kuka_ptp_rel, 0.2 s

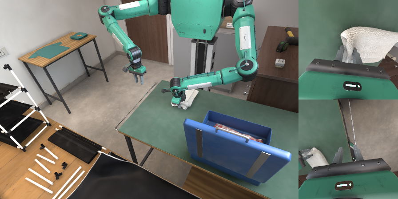R joints 92 48 -118 112 -99 65 -111, 509 -235 911, 0 0 -100, -5 -100 0, 35. L joints 58 21 -93 88 75 -81 -20, 461 44 769, -29 1 -96, -96 -1 29, 28. Torso joints 718. Base. Camera 1295 409 1610, -61 -45 -65, -51 85 -11

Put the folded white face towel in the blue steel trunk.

L: PTP_REL {A1 -0.18, A2 -0.49, A3 0.51, A4 -1.49, A5 2.44, A6 -1.30, A7 -1.43}
L: GRIP(23.0)
